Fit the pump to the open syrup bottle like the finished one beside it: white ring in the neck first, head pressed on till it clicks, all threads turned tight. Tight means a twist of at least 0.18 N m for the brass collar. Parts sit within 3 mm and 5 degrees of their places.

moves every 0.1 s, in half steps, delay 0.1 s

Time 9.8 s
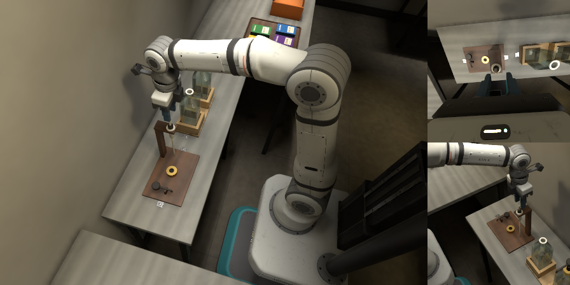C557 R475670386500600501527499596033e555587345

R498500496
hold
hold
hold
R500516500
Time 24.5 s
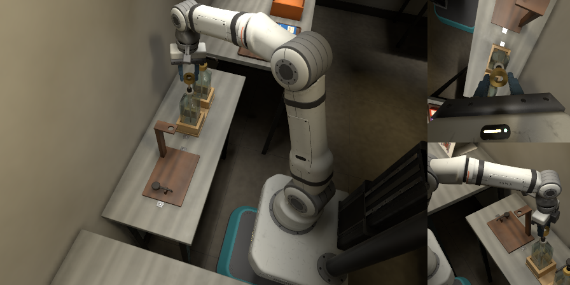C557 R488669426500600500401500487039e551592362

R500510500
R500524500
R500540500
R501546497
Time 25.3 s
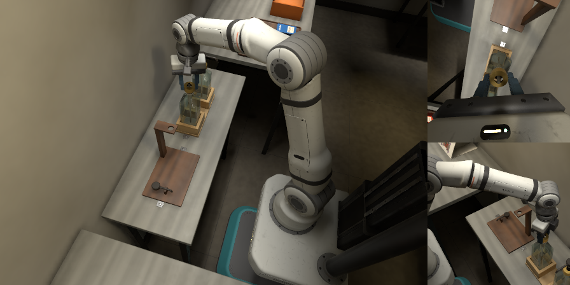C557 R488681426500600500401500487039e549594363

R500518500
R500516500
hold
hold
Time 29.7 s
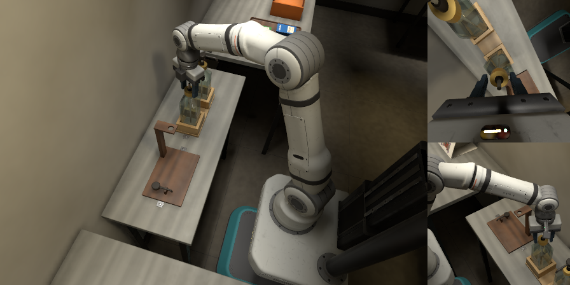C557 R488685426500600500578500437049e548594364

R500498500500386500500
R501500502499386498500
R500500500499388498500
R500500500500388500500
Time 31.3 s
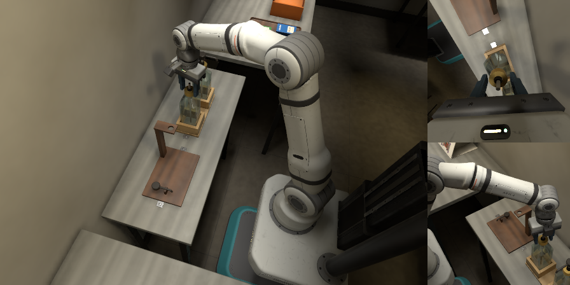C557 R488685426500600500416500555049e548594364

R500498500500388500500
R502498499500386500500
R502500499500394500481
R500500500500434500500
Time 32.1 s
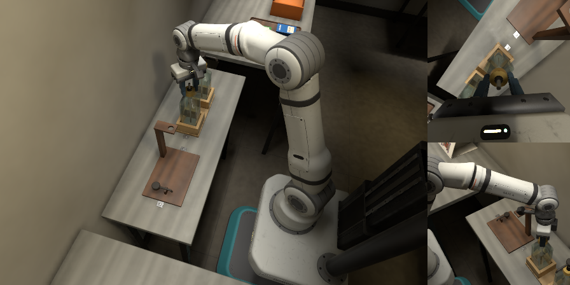C557 R488685426500600500415500447039e548594364

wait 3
R500500500500546500500
R500500500500594500500
R500500500500612500500
R500500500500612500500
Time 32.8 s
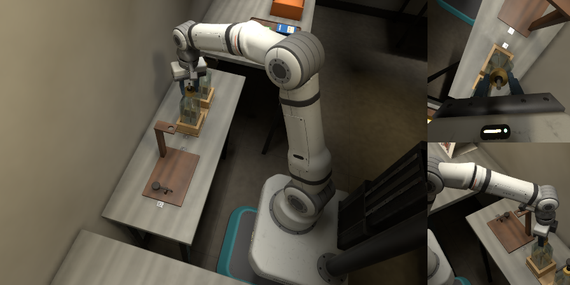C557 R488685426500600500405500468039e548594364

R500500500500612500500
R500500500500612500500
R500500500500614500500
R500500500502614499500
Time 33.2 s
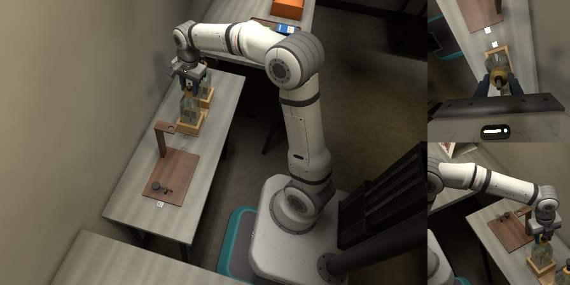C557 R488685426500600500418500557039e548594364

R500500500502612499500
R498500501501612502500
R498500501501614502500
R500500500500614500500
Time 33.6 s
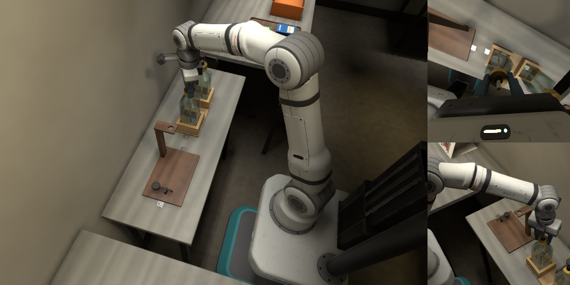C557 R488685426500600500487500599039e548594364

R500500500500612500500
R500500500502612499500
R500500500500614500500
R500500500500614500500
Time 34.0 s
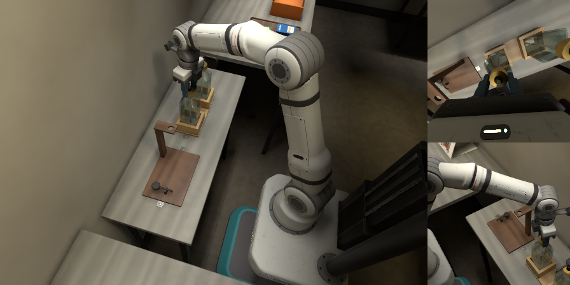C557 R488685426500600500565500576039e548594364

R500500500502612499500
R500500500502612499500
R500500500500614500500
R500500500500614500500
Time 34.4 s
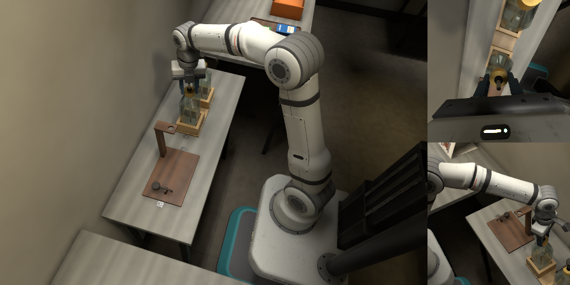C557 R488685426500600500600500502039e548594364

R500500500500612500500
R500500500500612500500
R500500500500614500500
R500500500500614500500
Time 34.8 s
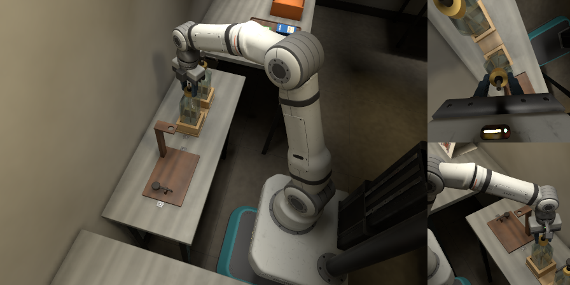C557 R488685426500600500569500427039e548594364

R500500500500612500500
R500500500500612500500
R500500500500612500500
R500500500500606500510
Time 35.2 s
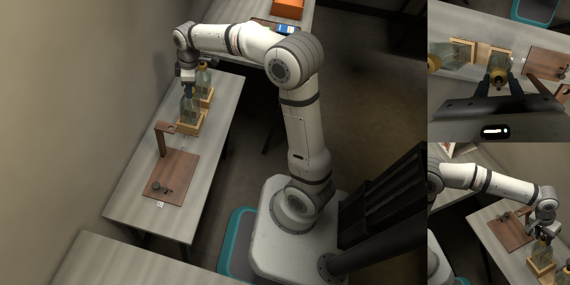C557 R488686426500600500503500400039e548594364

R500500500500568500500
hold
hold
R502500499500492500500
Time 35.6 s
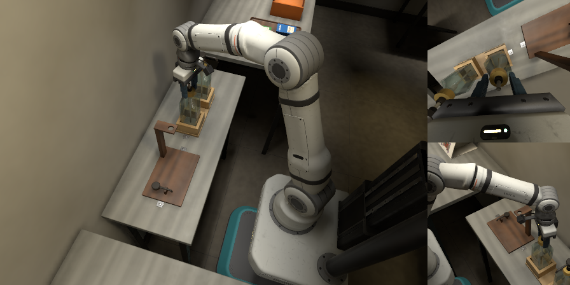C557 R488686426500600500444500417049e548594364

R502500499500454500500
R500498500500412500500
R500498500500390500500
R500500500500388500500
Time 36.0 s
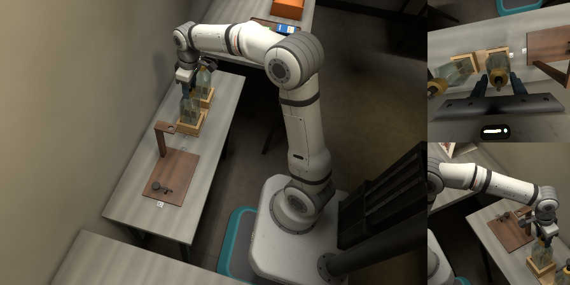C557 R488686426500600500475500403049e548594364

R500500500500388500500
R500500500500386500500
R500500500500386500500
R500500500500388500500
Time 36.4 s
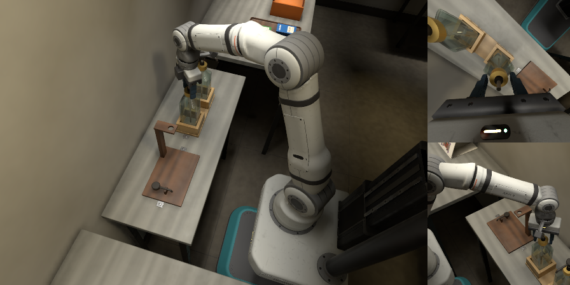C557 R488686426500600500546500411049e548594364

R500498500500388500500
R500498500500388500500
R500500500499388498500
R500500500499386498500
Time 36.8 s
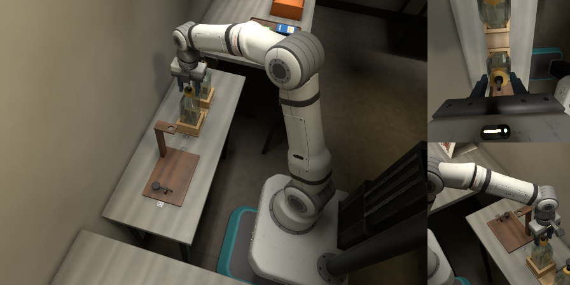C557 R488686426500600500599500485049e548594364

R500500500500386500500
R502500499500388500500
R502500499500388500500
R500500500500388500500
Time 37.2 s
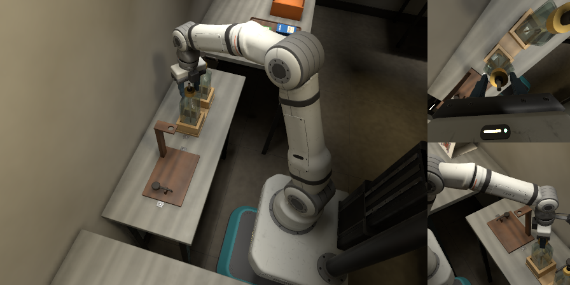C557 R488686426500600500578500563049e548594364

R500498500500388500500
R500498500499386498500
R500500500499386498500
R500500500500388500500
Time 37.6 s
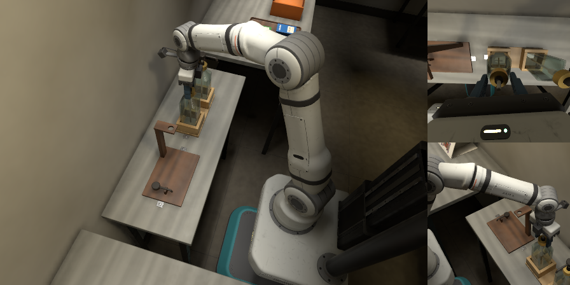C557 R488685426500600500505500600049e548594364

R500500500500388500500
R500500500500388500500
R500500500500386500500
R500500500500386500500
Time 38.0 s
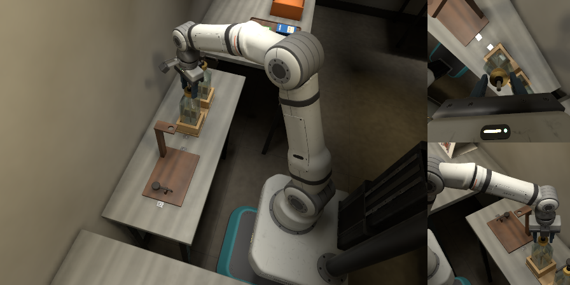C557 R488686426500600500429500571049e548594364

R500498500500388500500
R500500500500388500500
R500500500500388500500
R500500500500394500481
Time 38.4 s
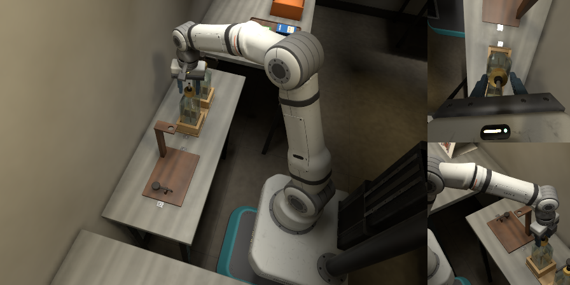C557 R487686426500600500400500495049e548594364

R500500500500432500500
hold
hold
hold
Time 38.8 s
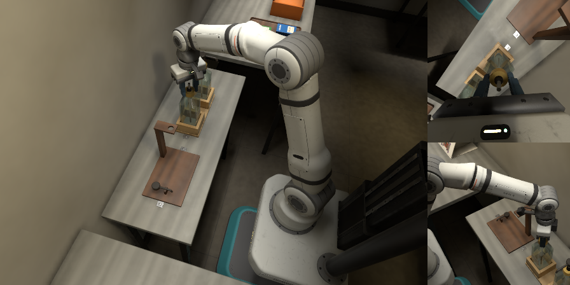C557 R488686426500600500415500447039e548594364

R500498500500500500500
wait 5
R500496500
hold
hold
R502496499500544500500
R502498499500588500500
R500498500500604500500
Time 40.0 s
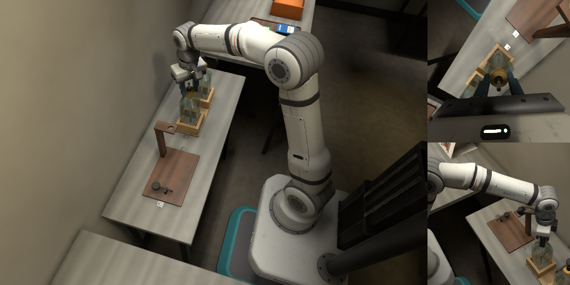C557 R488686426500600500409500458039e548594364

R500498500500604500500
R500498500500606500500
R500498500501606502500
R500498500500606500500
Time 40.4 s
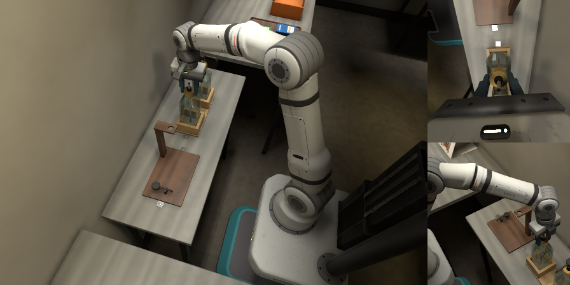C557 R488686426500600500406500533039e548594364

R500498500500606500500
R500498500500606500500
R502498499501606502500
R500498500501606502500
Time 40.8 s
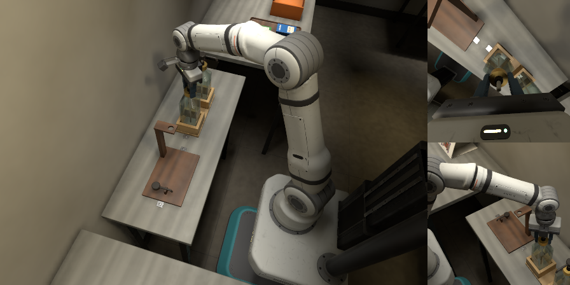C557 R488686427500600500457500590039e548594365

R500498500500606500500
R500498500500604500500
R500498500500604500500
R500498500500606500500
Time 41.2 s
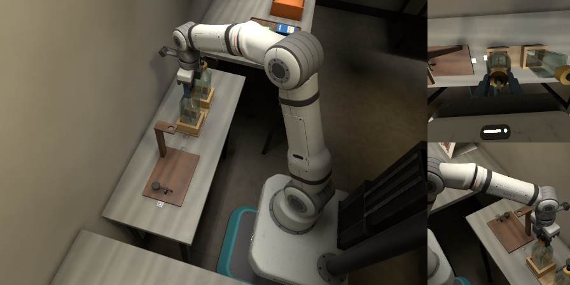C557 R488686427500600500533500594039e548594364

R500498500500606500500
R500498500500606500500
R500498500500606500500
R500498500500606500500
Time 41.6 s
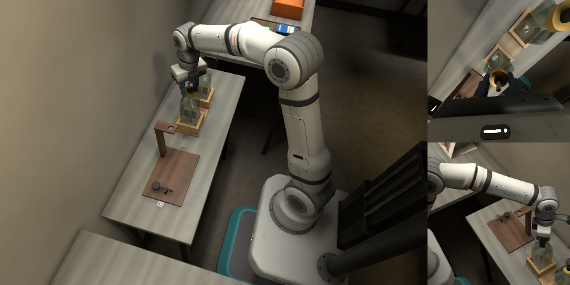C557 R488686427500600500590500544039e548594365

R502498499501606502500
R502498499501606502500
R500498500500602500500
R500498500500588500500
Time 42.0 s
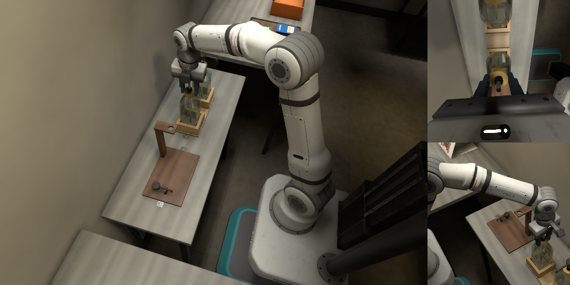C557 R488686426500600500595500467039e548594364

R500496500500572500500
R500496500500560500500
R500496500500552500500
R499498498500544500500
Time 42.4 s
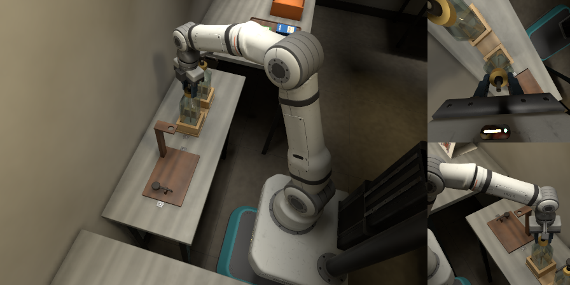C557 R488686427500600500563500422039e548594365

R500498500500536500500
R500498500500528500500
R500498500500520500500
R500498500500512500500
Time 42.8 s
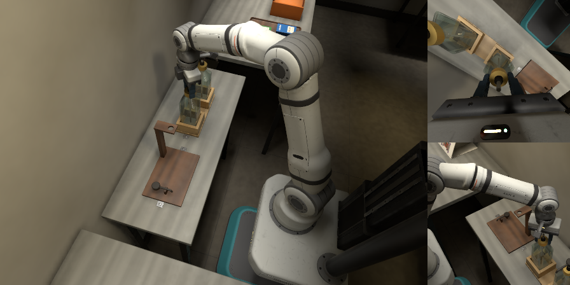C557 R488686426500600500540500409040e548594364

hold
hold
R500498500500514500500
R500498500500524500500
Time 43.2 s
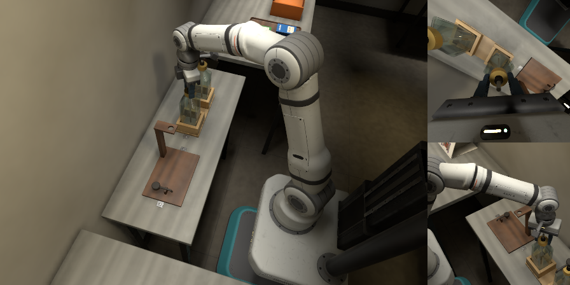C557 R488686426500600500536500407039e548594364

R500498500500524500500
R500500500500518500500
hold
hold
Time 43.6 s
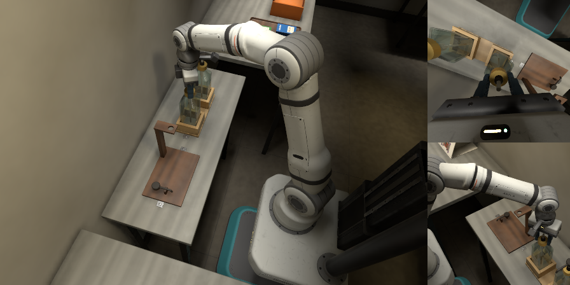C557 R487686426500600500521500402039e548594364

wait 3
R502502499
hold
hold
R500502500500514500500
R500502500500524500500
R500502500500524500500
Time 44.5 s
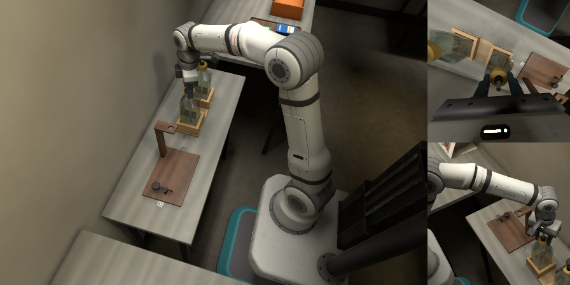C557 R488686426500600500518500402039e548594364

R502502499500518500500
R502500499500512500500
hold
hold
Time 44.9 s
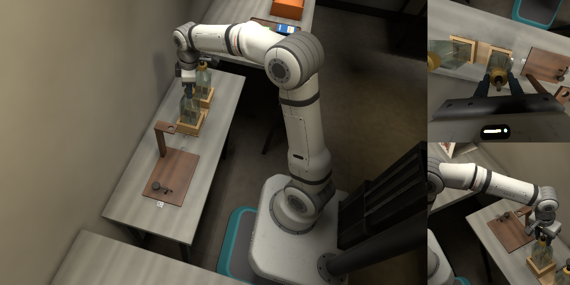C557 R488686426500600500506500400040e548594364

R500500500500502500512
hold
hold
hold
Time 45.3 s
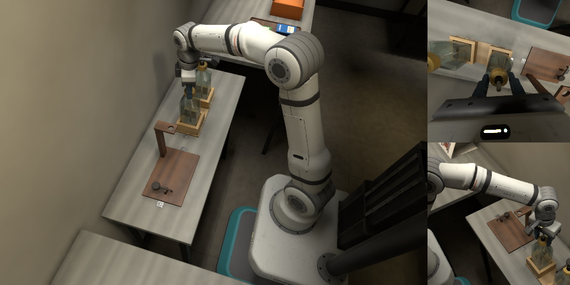C557 R488686426500600500505500400048e548594364

R500498500
R500484500
R499464498500498500500
R499436494500494500500
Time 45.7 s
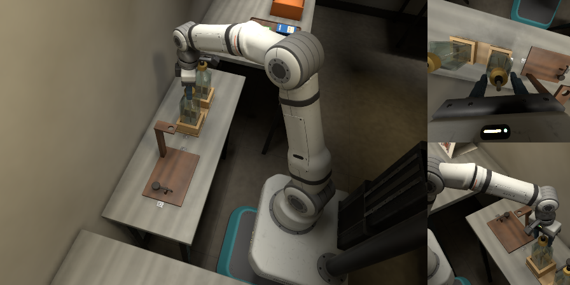C557 R488685426500600500504500400051e548594364

R497422481500486500492
R490440454500466500500
R481474427500446500500
R477500411500436500500
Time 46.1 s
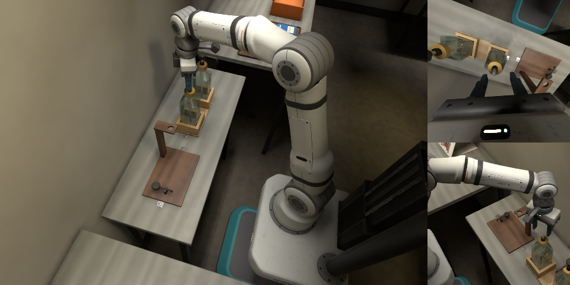C557 R487671422499600500517500402045e552591359

R479512405500432500500
R478516403500432500500
R477518404499432498500
R476520407499432498500
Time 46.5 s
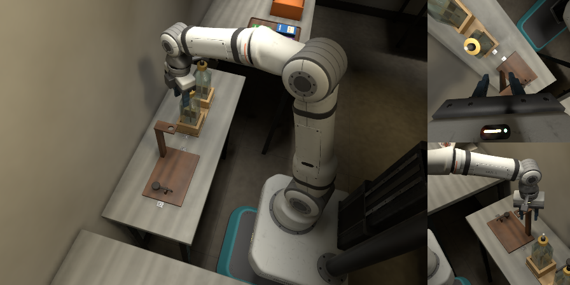C557 R482673402500600501562501422043e554588350

R477522411500432500500
R478526417498432501500
R477532424498430501500
R477536431498430501500
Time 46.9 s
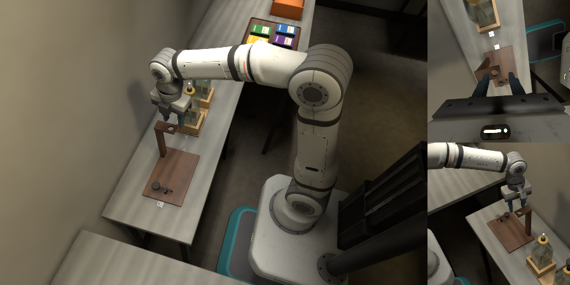C557 R478677384500600501590500456043e555587344

R478540435499432498500
R478544442499432498500
R476550447498432501500
R478552451498432501500
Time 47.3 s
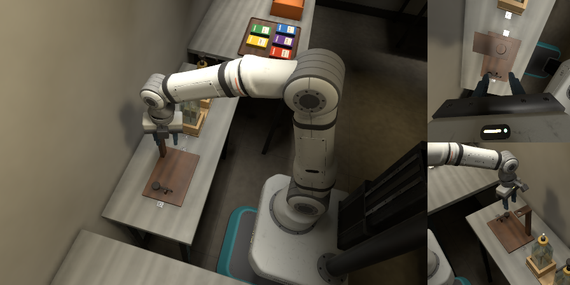C557 R472687368501600501599499513043e551588341

R478554455500432500500
R476560461500432500500
R478562464500430500500
R478564469500430500500
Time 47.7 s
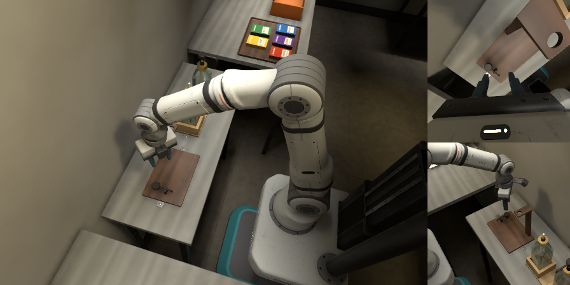C557 R468697360500600501584499555043e543590340

R478566473498434501500
R480560479498442501500
R486550485500452500500
R490532489500466500500
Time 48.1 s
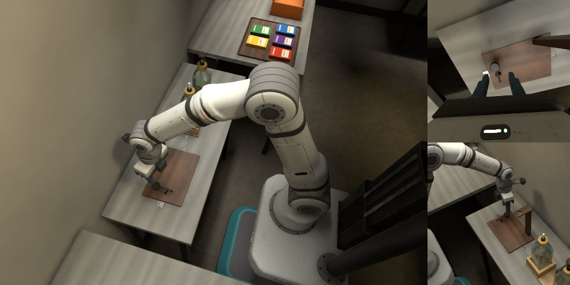C557 R463713353500600500543500590043e533595340

R492518493500478500500
R496508497
hold
hold
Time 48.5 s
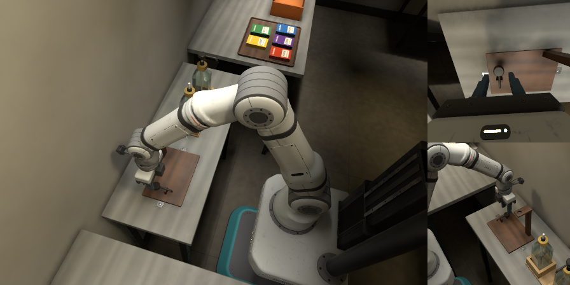C557 R461718351500600500525500597043e529597340

R500500500
hold
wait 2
R502512499
R502524499500502500500
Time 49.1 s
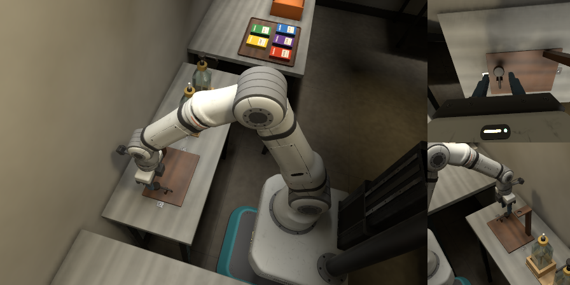C557 R461718351500600500526500597043e529597340

R502536499
R502540499500502500500
R500536500
R500528500
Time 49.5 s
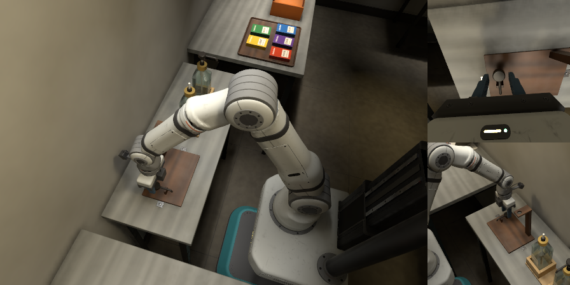C557 R461726351500600500527500596043e525600340

R500514500
hold
R500500500
R500500500500500500476
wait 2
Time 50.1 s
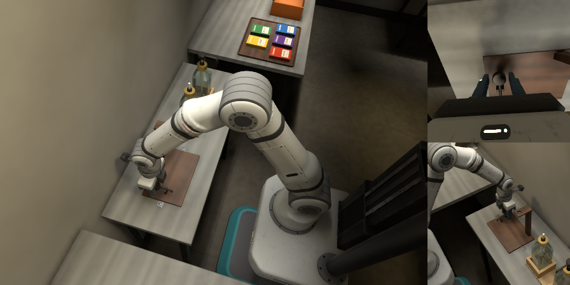C557 R461729351500600500527500596043e523602341

hold
hold
hold
R500490500
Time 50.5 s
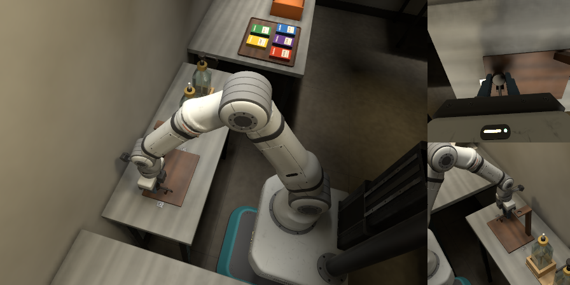C557 R461729351500600500527500596029e523602341

R500474500
R510452506
R527430513
R545416522
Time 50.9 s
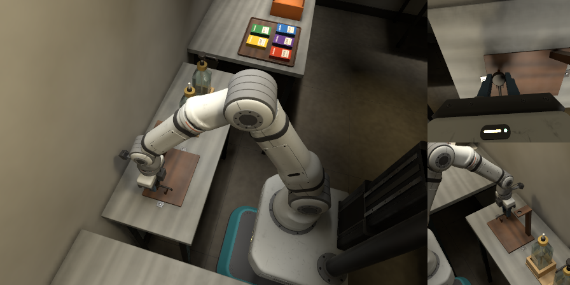C557 R462723351500600500527500596028e526599340

R556414530
R557416538
R557418543
R555420551
